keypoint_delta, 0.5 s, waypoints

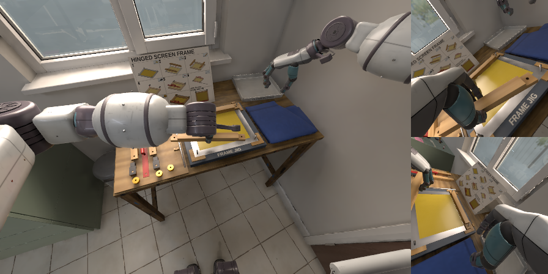R 314 416 590, 0 100 -1, -82 1 57, 50, tips 22 23 153, 30 93 155, 6 93 154. L 12 518 390, 2 100 0, 1 0 -100, 24, tips 21 -35 153, 30 -79 154, 6 -80 154. Base. Head -8 54. Camera 640, 0 80 59, 100 0 0

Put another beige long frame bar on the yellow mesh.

R500500500504500497497500502i500499500m500501500 L590517508505499515490499483t503470490i499520493m500511496 B500499500 E500500
